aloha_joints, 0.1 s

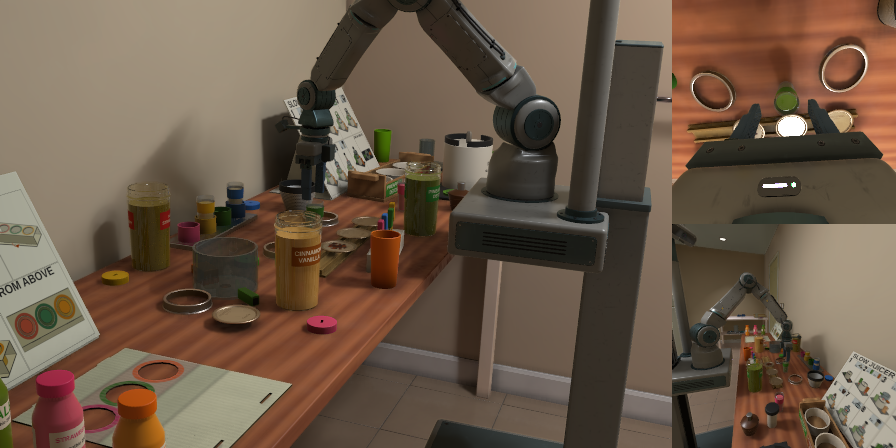R joints -33 39 -37 113 37 39 -25, 527 34 109, 1 0 -100, -3 -100 0, 68. Torso joints 556. Base. Camera -125 1772 569, 31 -91 -28, -94 -33 3
[-0.572, 0.685, -0.639, 1.972, 0.642, 0.683, -0.437, 0.62, 0.556, 0.000, 0.000, 0.000]

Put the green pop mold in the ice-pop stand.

[-0.572, 0.682, -0.638, 1.986, 0.641, 0.675, -0.441, 0.62, 0.556, 0.000, 0.000, 0.000]
